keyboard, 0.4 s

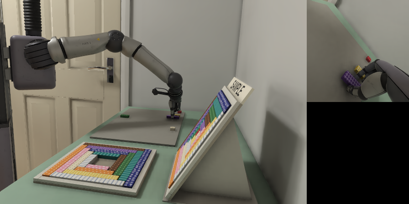R 102 278 1105, 0 100 0, 23 0 97, 8, tips 13 25 105, 13 54 106, 6 37 62, -9 34 55. Base. Camera 302, 1 19 98, 100 -3 0

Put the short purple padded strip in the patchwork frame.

> a27 r18 s60 k1 e11 l1 x8 thumb -1 4 -1 index 0 -4 -1 middle 0 0 -4 ring -1 0 -3
